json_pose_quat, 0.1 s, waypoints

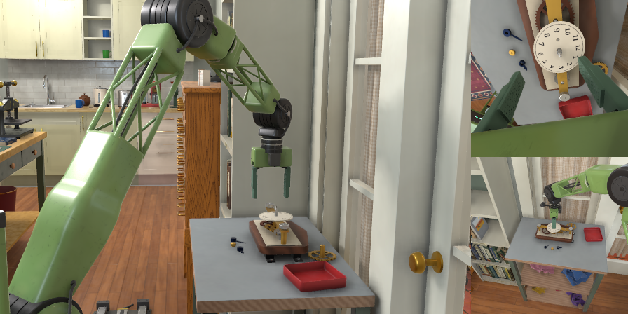R 843 99 157, 0 0 -100, 82 -58 0, 85. Base. Camera -353 -889 526, 72 68 -16, 69 -72 1
{"arm": {"position": [0.843, 0.099, 0.157], "rotation": [0.001, -0.888, -0.460, 0.002], "gripper": 0.085}, "base": [0.000, 0.000, 0.000]}

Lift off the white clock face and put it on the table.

{"arm": {"position": [0.858, 0.095, 0.145], "rotation": [0.000, -0.901, -0.434, 0.001], "gripper": 0.104}}
